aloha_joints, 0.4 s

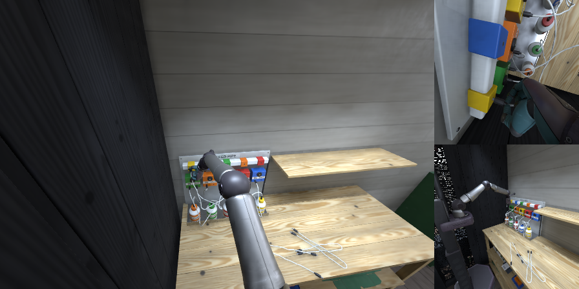R joints -8 62 2 46 30 48 106, 804 225 402, 47 83 -30, -1 -33 -94, 0, tips 17 39 105, 19 54 108, 7 45 63, -11 43 56, -22 42 51. Torso joints 917. Base. Camera 30 143 1011, 88 -11 -47, -13 -99 0
[-0.134, 1.085, 0.040, 0.800, 0.531, 0.841, 1.855, 0.00, 0.017, 0.039, 0.105, 0.019, 0.054, 0.108, 0.007, 0.045, 0.063, -0.011, 0.043, 0.056, -0.022, 0.042, 0.051, 0.917, 0.000, 0.000, 0.000]

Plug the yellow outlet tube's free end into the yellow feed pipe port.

[-0.134, 1.125, 0.031, 0.718, 0.524, 0.874, 1.872, 0.00, 0.022, 0.063, 0.086, 0.025, 0.028, 0.087, 0.007, 0.044, 0.063, -0.011, 0.043, 0.056, -0.021, 0.042, 0.052, 0.917, 0.000, 0.000, 0.000]
